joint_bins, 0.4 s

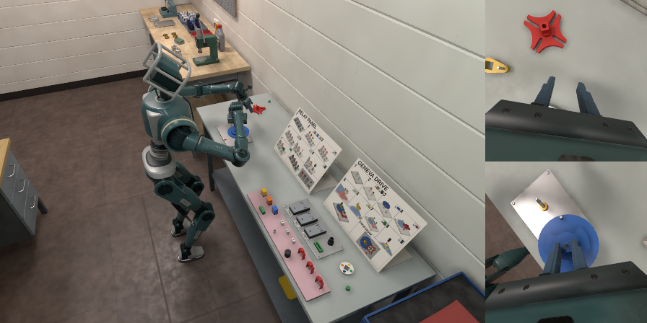R joints 63 25 -59 113 -111 92 10, 427 -8 130, 17 37 -91, 91 -41 0, 20. L joints 62 33 -55 92 -136 95 57, 586 206 92, 41 11 -91, 24 -97 -1, 42. Torso joints 392. Base. Camera -117 -1519 1270, 26 70 -66, 93 -36 -1

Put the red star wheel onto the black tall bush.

148 75 114 73 140 123 79 1 145 111 129 49 113 112 135 98 128 128 128 128
